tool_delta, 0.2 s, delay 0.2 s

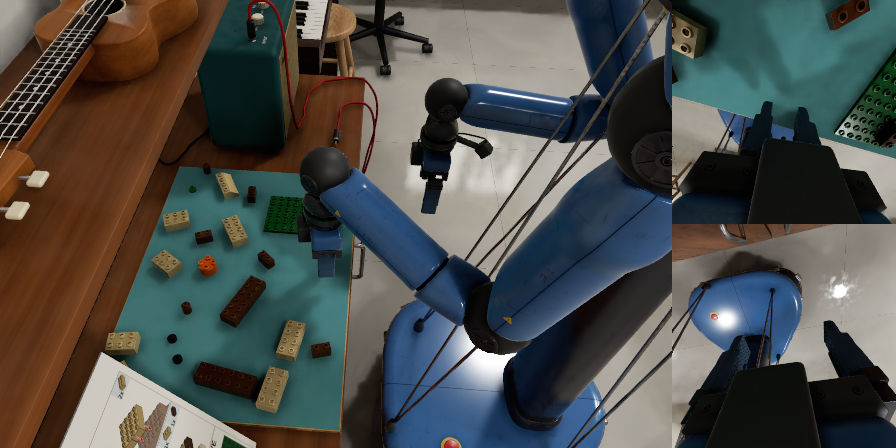R 200 769 761, 0 100 0, 8 0 100, 94. L -10 755 561, 0 100 0, -8 0 100, 29. Base. Camera 1510, 1 76 65, 100 -1 0

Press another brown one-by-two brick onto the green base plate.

R500500500 L502478499500500497500 B500500500
